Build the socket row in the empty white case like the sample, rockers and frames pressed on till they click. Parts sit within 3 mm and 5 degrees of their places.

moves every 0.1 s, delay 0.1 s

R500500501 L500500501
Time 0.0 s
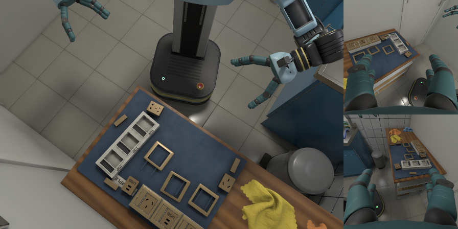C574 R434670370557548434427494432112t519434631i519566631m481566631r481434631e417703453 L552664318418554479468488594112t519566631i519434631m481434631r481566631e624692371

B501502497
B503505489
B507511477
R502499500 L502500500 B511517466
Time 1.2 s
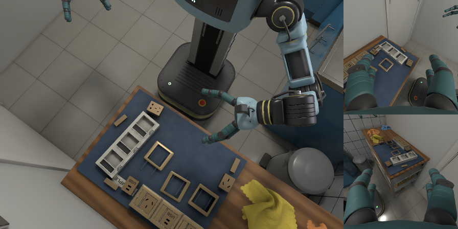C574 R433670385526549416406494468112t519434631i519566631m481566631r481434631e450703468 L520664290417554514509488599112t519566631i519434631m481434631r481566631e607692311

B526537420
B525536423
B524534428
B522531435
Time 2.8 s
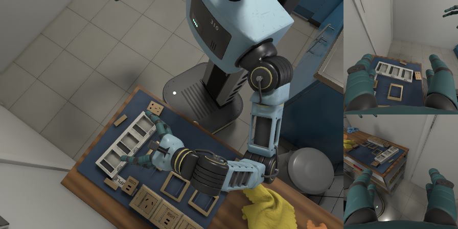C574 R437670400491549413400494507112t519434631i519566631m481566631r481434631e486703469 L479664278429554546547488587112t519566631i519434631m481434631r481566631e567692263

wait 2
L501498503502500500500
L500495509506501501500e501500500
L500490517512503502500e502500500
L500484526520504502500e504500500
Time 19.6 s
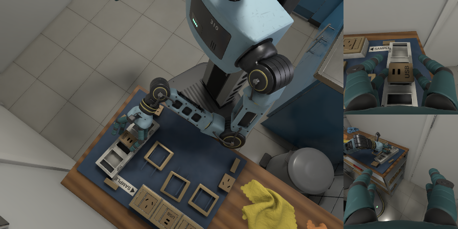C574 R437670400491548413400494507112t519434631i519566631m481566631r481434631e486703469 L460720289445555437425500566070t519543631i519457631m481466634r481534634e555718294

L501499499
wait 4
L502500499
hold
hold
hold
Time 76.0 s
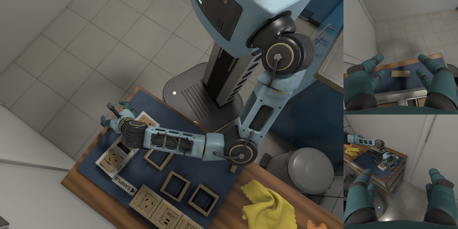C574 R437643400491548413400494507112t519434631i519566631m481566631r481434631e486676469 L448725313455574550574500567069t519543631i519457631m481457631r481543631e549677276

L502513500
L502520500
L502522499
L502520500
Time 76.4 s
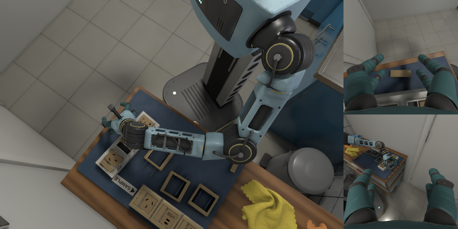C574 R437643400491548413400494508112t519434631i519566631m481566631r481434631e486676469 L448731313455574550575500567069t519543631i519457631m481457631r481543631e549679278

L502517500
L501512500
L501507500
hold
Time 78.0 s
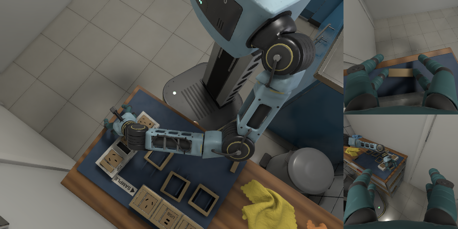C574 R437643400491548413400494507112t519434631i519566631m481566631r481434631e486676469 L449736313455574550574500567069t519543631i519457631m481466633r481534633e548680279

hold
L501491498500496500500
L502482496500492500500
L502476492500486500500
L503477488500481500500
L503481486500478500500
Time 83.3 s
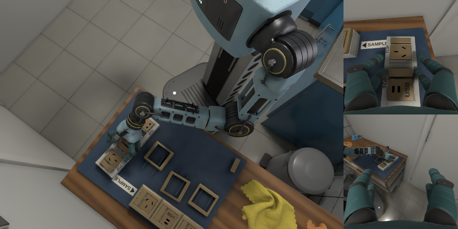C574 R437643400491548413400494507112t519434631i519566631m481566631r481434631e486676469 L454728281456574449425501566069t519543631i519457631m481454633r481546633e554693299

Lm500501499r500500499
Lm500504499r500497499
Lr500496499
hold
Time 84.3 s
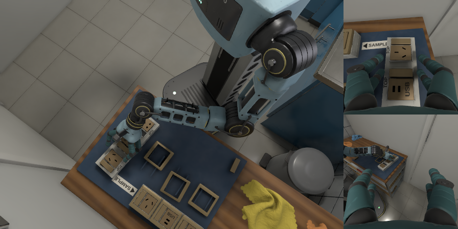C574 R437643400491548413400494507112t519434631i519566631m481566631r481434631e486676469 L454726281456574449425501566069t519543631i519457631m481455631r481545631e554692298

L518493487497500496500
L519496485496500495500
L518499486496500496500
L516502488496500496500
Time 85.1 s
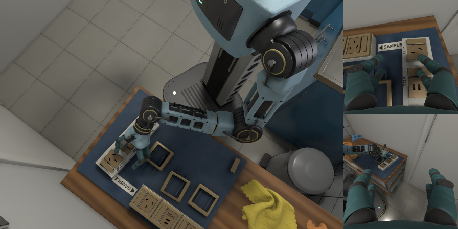C574 R437643400491548413400494507112t519434631i519566631m481566631r481434631e486676469 L463725274461573444425510566069t519543631i519457631m481455631r481544631e560692295

L502514499
hold
hold
hold
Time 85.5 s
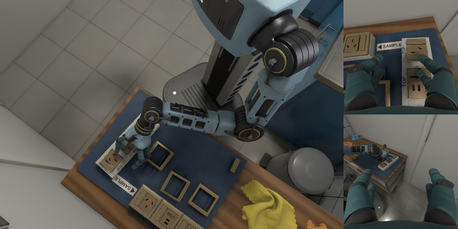C574 R438643400491548413400494508112t519434631i519566631m481566631r481434631e486676469 L463726274459573445425507565069t519543631i519457631m481455631r481544630e560692295

hold
L504502499499502495500m500502500r500499501e499498495
L509493498500503494500e503496491
L520489496503508492500
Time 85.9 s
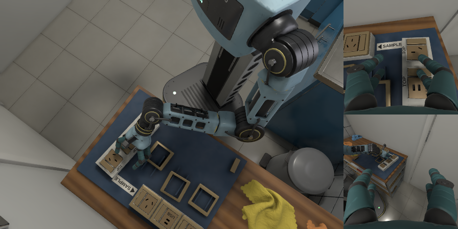C574 R437643400491548413400494508112t519434631i519566631m481566631r481434631e486676469 L463726274460574446426508566069t519543631i519457631m481456631r481545631e561692294

L532488494506513491500
L541490495509516490500
L546493495510518489500
L547495495509519489500
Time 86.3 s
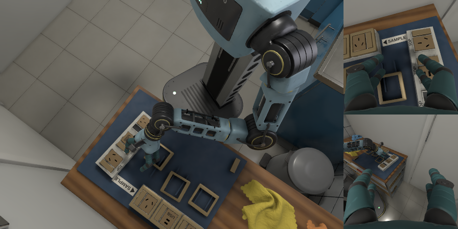C574 R437643400491548413400494507112t519434631i519566631m481566631r481434631e486676469 L475722273461582459438509578069t519543631i519457631m481457631r481543631e572688287

L548497495509519489500
L550498495508520490500e545469474
L552499496506521490500e548462474
L554499496505522493500
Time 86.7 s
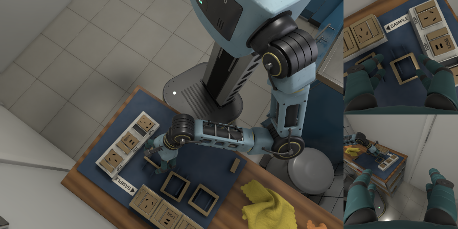C574 R437643400491548413400494507112t519434631i519566631m481566631r481434631e486676469 L491722271463590476458507591069t519543631i519457631m481457631r481543631e588679278

L556499497504523495500
L557499497503523498500
L555499499502523501500e554438497
L553499501502524504500e555460523
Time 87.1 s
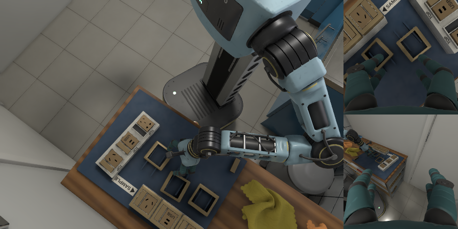C574 R437643400491548413400494507112t519434631i519566631m481566631r481434631e486676469 L510722270462592489483505598069t519543631i519457631m481457631r481543631e606659273

L552499500502523507500e556482548
L553500497501521509500e552493563
L554500494501519511500e543497568
L553501494501518512500e532501566
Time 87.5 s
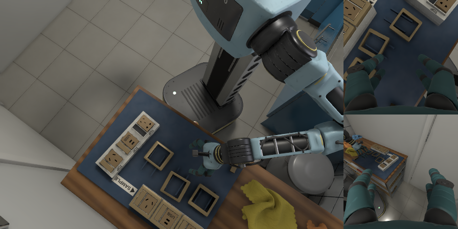C574 R437643400491548413400494507112t519434631i519566631m481566631r481434631e486675469 L527722270452588503509502600069t519543631i519457631m481457631r481543631e624654290

L550502494502518513500e521508561
L548503494504518514500e510516554
L545503495505517515500e500523546
L544503496506517516500e492528536
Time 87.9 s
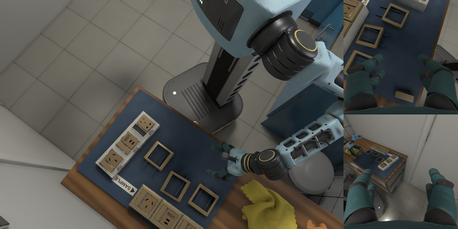C574 R437643400491548413400494507112t519434631i519566631m481566631r481434631e486676469 L543722268441579517529501596069t519543631i519457631m481457631r481543631e629658309

L542504496507516515500e487531525
L536505497507514514500e484529513
L529506498507512511500e485525504
L520507499505509508500e488517499
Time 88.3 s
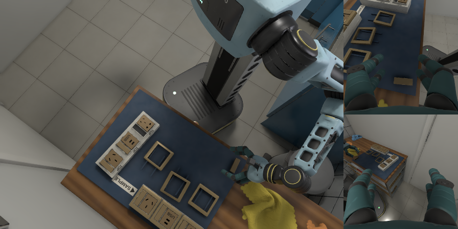C574 R438643400491548413400494507112t519434631i519566631m481566631r481434631e486675469 L556723267433567532544501590069t519543631i519457631m481457631r481543631e625667316

L512507500504506505500
L506504500
hold
hold
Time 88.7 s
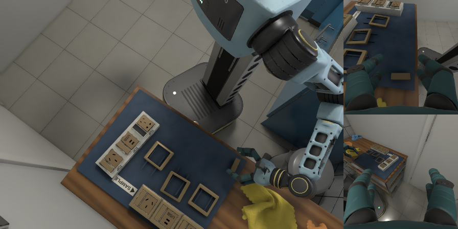C574 R438643400491548413400494507112t519434631i519566631m481566631r481434631e486675469 L559725267432563538549500587069t519543631i519457631m481457631r481543631e623669315

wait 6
L499501500
hold
hold
hold
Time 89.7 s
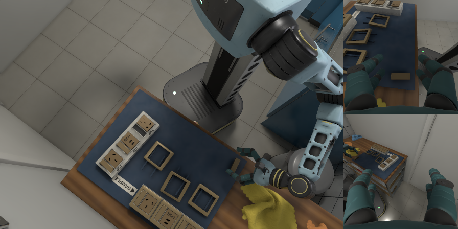C574 R438643400491548413400494507112t519434631i519566631m481566631r481434631e486675469 L558725267432563538549500587069t519543631i519457631m481457631r481543631e623670315

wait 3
L501507500
L502513500
L502520500499499499500
L501522500
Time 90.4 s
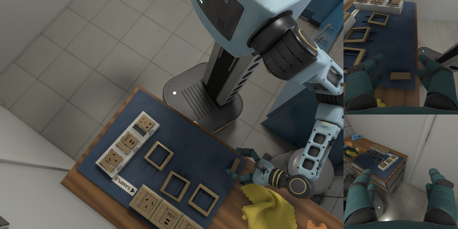C574 R438643400491548413400494507112t519434631i519566631m481566631r481434631e486675469 L559728267432563538548500587069t519543631i519457631m481457631r481543631e622671315

L500520500
L500517500500500500500
L500511500
L500507500
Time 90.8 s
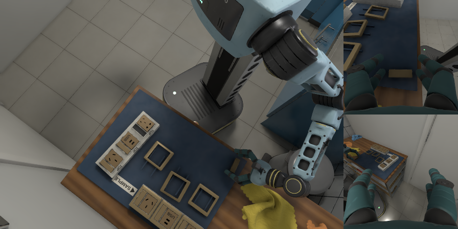C574 R438643400491549413400494507112t519434631i519566631m481566631r481434631e486675469 L559734267432563537548500588069t519543631i519457631m481457631r481543631e620673314

hold
hold
hold
Lm500507500r500491500
Lm500513500r500488500
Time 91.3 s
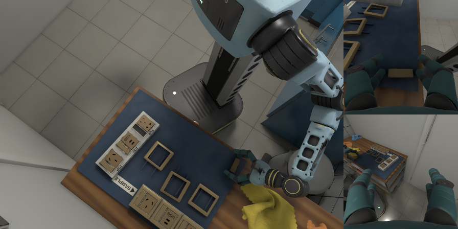C574 R438643400491548413400494507112t519434631i519566631m481566631r481434631e486675469 L559735267432563537548500588069t519543631i519457631m481458631r481541631e620673314

Lm500511501r500489501
Lm500510501r500491501
Lm500509501r500492501
Lm500511500r500491501
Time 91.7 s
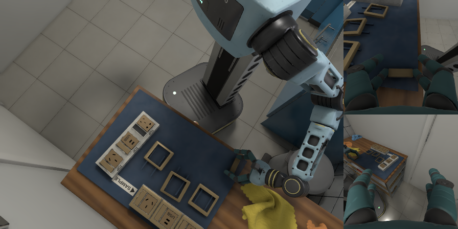C574 R438643400491548413400494507112t519434631i519566631m481566631r481434631e486675469 L559735267432563537548500588069t519543631i519457631m481466633r481534633e620673314

L500501500r500490500
hold
hold
L494491503499498498500
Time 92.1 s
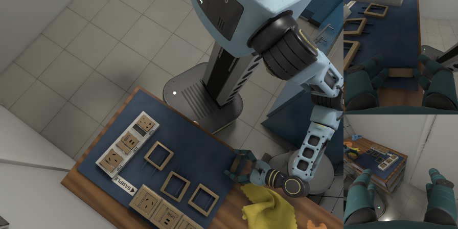C574 R438643400491548413400494507112t519434631i519566631m481566631r481434631e486675469 L559735267432563537548500588069t519543631i519457631m481466633r481534633e620673314

L487482505498495496500
L476477509496491492500
L467478513495487489500e501501527
L461481515494484487500e497505526
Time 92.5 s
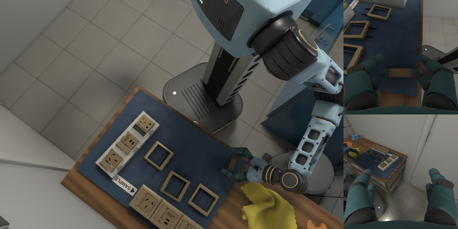C574 R438643400491549413400494508112t519434631i519566631m481566631r481434631e486675469 L553729270435570529541500591069t519543631i519457631m481466633r481534633e622671319

L458484515495483486500e495507520
L456487515495482486500
L455489515496482487500
L454491515497481488500
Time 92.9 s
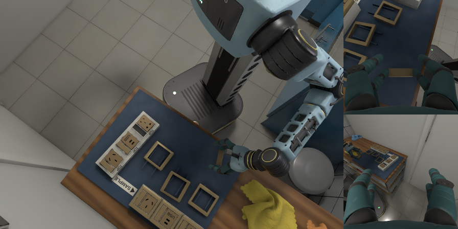C574 R437643400491549413400494508112t519434631i519566631m481566631r481434631e486675469 L538725274444582513522500598069t519543631i519457631m481466633r481534633e620674324

L453492515498480489500
L451493515499479490500
L450493515500478492500e467530487
L449494515500477495500e461530489
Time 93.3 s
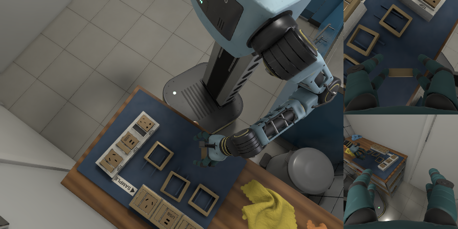C574 R437643400491549413400494508112t519434631i519566631m481566631r481434631e486676469 L522723279453588499499500600069t519543631i519457631m481466633r481534633e612682321

L449495516500477497500
L449495516500477500500
L450496517499477503500
L451496517498478506500
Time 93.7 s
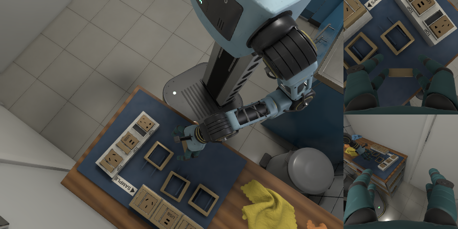C574 R437643400491549413400494508112t519434631i519566631m481566631r481434631e486676469 L505722285457589487472500596069t519543631i519457631m481466633r481534633e596692321

L453497517497479508500
L456498517496480510500
L458499517494480512500
L460500517493481512500
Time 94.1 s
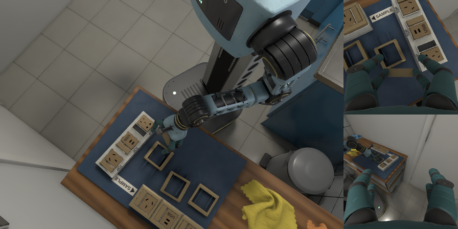C574 R437643400491549413400494508112t519434631i519566631m481566631r481434631e486676469 L489721290454584472450501586069t519543631i519457631m481466633r481534633e584695330

L462501516492482513500
L464502516491483512500e479498526
L465503516490484512500e480499516
L469504515490486511500e482501505
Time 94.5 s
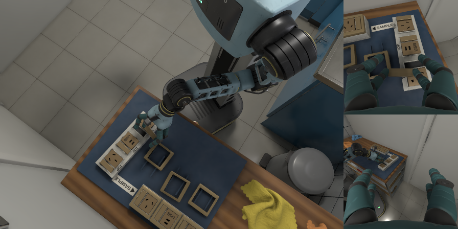C574 R437643400491548413400494508112t519434631i519566631m481566631r481434631e486676469 L476721295451574454433501574069t519543631i519457631m481466633r481534633e576695339

L475506512492488509500e485502496
L483506508494492507500e489502495
L491506505496495504500
L496504502
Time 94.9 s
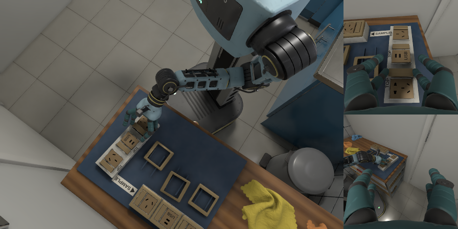C574 R437643400491549413400494508112t519434631i519566631m481566631r481434631e486676469 L468723298451565443425500566069t519543631i519457631m481466633r481534633e571696338

hold
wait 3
L502500500
hold
hold
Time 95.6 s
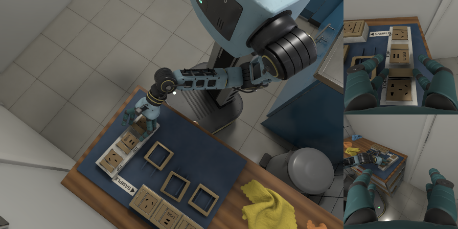C574 R437643400491548413400494507112t519434631i519566631m481566631r481434631e486676469 L468724298451565442424500565069t519543631i519457631m481466633r481534633e571696338

hold
hold
hold
hold
L502499499
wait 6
L502502499
L503505498
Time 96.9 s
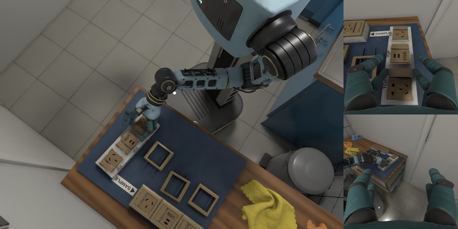C574 R437643400491548413400494507112t519434631i519566631m481566631r481434631e486676469 L468724298451565442424501565069t519543631i519457631m481466633r481534633e571696338

L503507498
L503508499
L502508500
L501507500
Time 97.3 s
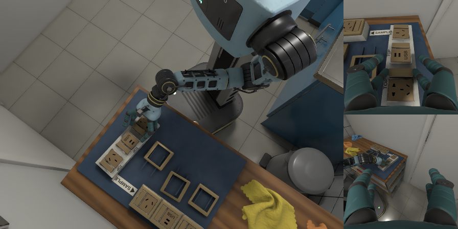C574 R437643400491548413400494507112t519434631i519566631m481566631r481434631e486676469 L469726298451565442424501565069t519543631i519457631m481466633r481534633e572696338

L501505500
hold
hold
hold
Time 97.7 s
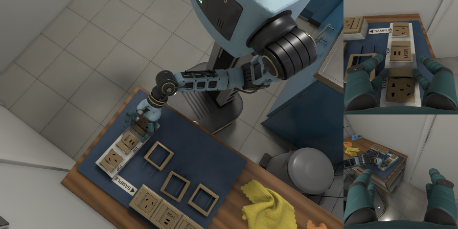C574 R437643400491548413400494507112t519434631i519566631m481566631r481434631e486676469 L469728298451565442424500565069t519543631i519457631m481466633r481534633e572696338

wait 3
Lm500487500r500514500
Lm500485499r500515499
Lm500485499r500515499
Lm500492498r500507498
